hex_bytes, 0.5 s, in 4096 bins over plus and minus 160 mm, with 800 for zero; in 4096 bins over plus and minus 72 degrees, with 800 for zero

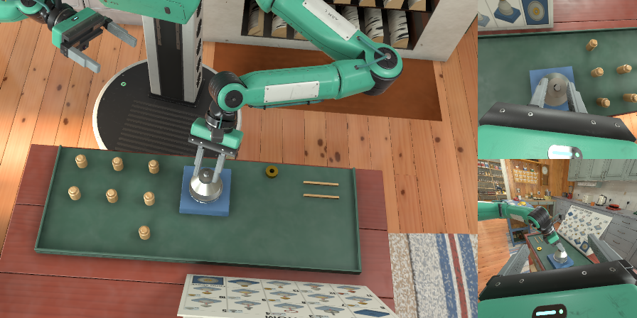R -203 916 750, 83 7 -55, -52 -25 -82, 110. L 5 1113 569, -19 82 -54, -95 0 33, 35. Base. Camera 1233, 6 88 48, 100 -7 0

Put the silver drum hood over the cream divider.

8008008008008008000007EF8008188097F8806946800800800
